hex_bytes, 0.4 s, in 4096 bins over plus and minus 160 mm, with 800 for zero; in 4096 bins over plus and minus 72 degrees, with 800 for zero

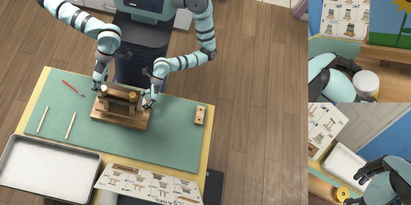R -117 958 493, 0 100 0, -45 0 -89, 35, tips 12 16 104, 20 63 106, 5 63 105. L 54 1249 547, -65 71 -27, -40 -1 92, 37, tips 13 -14 104, 20 -63 106, 6 -64 106. Base. Camera 1312, 8 91 40, 100 -9 0

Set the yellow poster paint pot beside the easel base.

80080080080080080090F8008008008008008008008008007FA7FF8078008008006CB7F492982880F74481280374781C800800800
